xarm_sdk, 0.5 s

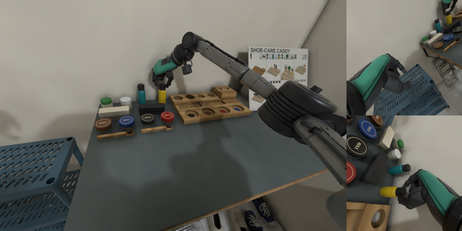R 739 -155 96, 40 -13 -91, 30 95 0, 12, tips 15 28 124, 15 67 125, 6 44 71, -10 40 63, -21 39 57. L 432 328 160, 23 -15 -96, -95 16 -25, 14, tips 15 -26 124, 15 -68 125, 6 -43 74, -10 -40 66, -21 -39 60. Base. Head -17 22. Camera 196 -27 324, 77 -27 -58, -29 -96 7
right.set_servo_cartesian([739.3, -155.4, 96.1, -179.9, 25.1, 162.4])
right.set_gripper_position(111)
right.move_thumb(15.1, 27.7, 124.1)
right.move_index(14.8, 66.7, 125.3)
right.move_middle(6.2, 43.7, 71.0)
right.move_ring(-9.8, 39.9, 62.9)
right.move_little(-20.9, 39.1, 56.8)
left.set_servo_cartesian([432.5, 328.0, 159.6, -165.2, -6.0, -101.4])
left.set_gripper_position(128)
left.move_thumb(15.0, -26.1, 124.3)
left.move_index(15.2, -67.8, 125.4)
left.move_middle(6.4, -43.4, 74.3)
left.move_ring(-10.0, -40.2, 65.9)
left.move_little(-21.2, -38.9, 59.6)
base.move(0.0, 0.0, 0.0)
head.move(-17.1, 22.1)

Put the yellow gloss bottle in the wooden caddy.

right.set_servo_cartesian([737.6, -158.1, 127.0, -179.9, 25.1, 161.8])
right.set_gripper_position(0)
right.move_thumb(16.1, 41.5, 120.1)
right.move_index(17.0, 52.6, 121.3)
right.move_middle(6.2, 43.8, 66.0)
right.move_ring(-9.7, 39.8, 58.0)
right.move_little(-20.5, 39.1, 52.9)
left.set_servo_cartesian([432.4, 328.0, 159.6, -165.2, -6.0, -101.4])
left.move_thumb(15.0, -26.3, 124.2)
left.move_index(15.2, -68.0, 125.2)
left.move_middle(6.4, -43.5, 74.5)
left.move_ring(-10.0, -40.1, 65.9)
left.move_little(-20.9, -38.9, 59.6)
